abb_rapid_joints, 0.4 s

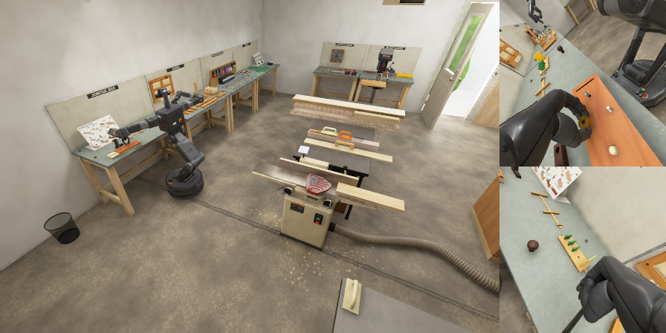R joints 81 104 -69 117 107 -62 -16, 336 -430 1067, 0 0 -100, 88 47 0, 0, tips 21 44 80, 17 48 125, 6 44 75, -10 40 67, -22 38 60. L joints 91 75 -106 86 130 -72 -94, 385 394 911, 0 0 -100, 6 100 0, 19, tips 15 -30 124, 24 -63 126, 5 -65 126, -10 -43 56, -22 -42 51. Torso joints 319. Base. Camera -1995 1817 2289, 37 -71 -59, -89 -45 -1
T_ROB_R: MoveAbsJ [80.5,104.1,-69.1,116.9,107.1,-62.3,-16.3], vmax, fine, tool0;
T_ROB_R: g_MoveTo 0.0;
T_ROB_R: Set_thumb [21.3,44.4,80.0];
T_ROB_R: Set_index [17.1,48.4,124.7];
T_ROB_R: Set_middle [6.2,43.8,74.6];
T_ROB_R: Set_ring [-9.8,40.4,66.6];
T_ROB_R: Set_little [-22.2,38.3,60.1];
T_ROB_L: MoveAbsJ [90.9,75.0,-106.4,86.4,129.8,-72.1,-94.4], vmax, fine, tool0;
T_ROB_L: g_MoveTo 18.6;
T_ROB_L: Set_thumb [14.8,-30.3,124.4];
T_ROB_L: Set_index [23.6,-62.9,125.6];
T_ROB_L: Set_middle [5.5,-64.8,125.7];
T_ROB_L: Set_ring [-10.0,-43.3,55.6];
T_ROB_L: Set_little [-22.1,-41.6,50.6];
Set_torso [318.8];
Set_base [0.0,0.0,0.0];

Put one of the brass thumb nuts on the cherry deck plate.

T_ROB_R: MoveAbsJ [80.6,104.1,-69.0,116.9,107.2,-62.5,-16.3], vmax, fine, tool0;
T_ROB_R: Set_thumb [21.4,44.4,80.4];
T_ROB_R: Set_index [17.6,48.5,124.6];
T_ROB_R: Set_middle [6.3,43.7,75.0];
T_ROB_R: Set_ring [-9.7,40.3,66.9];
T_ROB_R: Set_little [-22.2,38.3,60.0];
T_ROB_L: MoveAbsJ [90.5,60.8,-106.2,76.3,122.1,-97.2,-130.4], vmax, fine, tool0;
T_ROB_L: g_MoveTo 4.0;
T_ROB_L: Set_thumb [14.8,-36.1,123.4];
T_ROB_L: Set_index [23.1,-60.2,125.0];
T_ROB_L: Set_middle [5.6,-61.3,125.3];
T_ROB_L: Set_ring [-10.1,-43.5,55.5];
T_ROB_L: Set_little [-21.8,-41.6,50.5];
Set_base [-0.1,0.0,0.0];
